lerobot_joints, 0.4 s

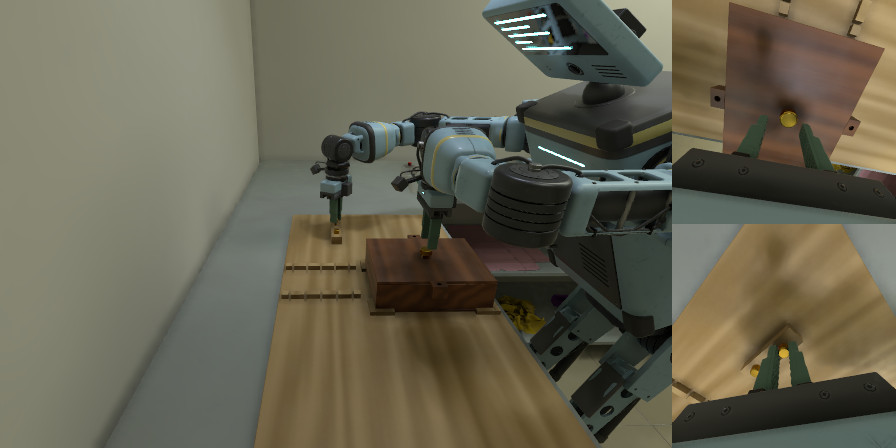R joints 108 41 -91 71 88 -84 -119, 606 -317 58, 0 1 -100, -51 -86 -1, 15. L joints 114 15 -87 106 92 -92 90, 413 3 136, 0 0 -100, 0 -100 0, 45. Torso joints 437. Base. Camera 663 809 511, -5 -92 -39, -100 5 2
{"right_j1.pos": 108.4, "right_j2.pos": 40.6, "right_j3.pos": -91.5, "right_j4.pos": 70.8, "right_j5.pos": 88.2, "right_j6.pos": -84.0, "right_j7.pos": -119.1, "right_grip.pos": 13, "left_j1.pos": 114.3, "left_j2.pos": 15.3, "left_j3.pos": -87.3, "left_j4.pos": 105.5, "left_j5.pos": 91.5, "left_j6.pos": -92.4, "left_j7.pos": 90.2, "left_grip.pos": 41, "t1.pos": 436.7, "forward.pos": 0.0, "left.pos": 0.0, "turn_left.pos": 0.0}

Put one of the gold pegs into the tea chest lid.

{"right_j1.pos": 114.9, "right_j2.pos": 43.1, "right_j3.pos": -90.0, "right_j4.pos": 82.1, "right_j5.pos": 91.1, "right_j6.pos": -90.8, "right_j7.pos": -110.3, "right_grip.pos": 0, "left_j1.pos": 115.6, "left_j2.pos": 32.1, "left_j3.pos": -85.2, "left_j4.pos": 119.7, "left_j5.pos": 94.4, "left_j6.pos": -94.1, "left_j7.pos": 87.7, "left_grip.pos": 41, "t1.pos": 435.8, "forward.pos": 0.0, "left.pos": 0.0, "turn_left.pos": 0.0}
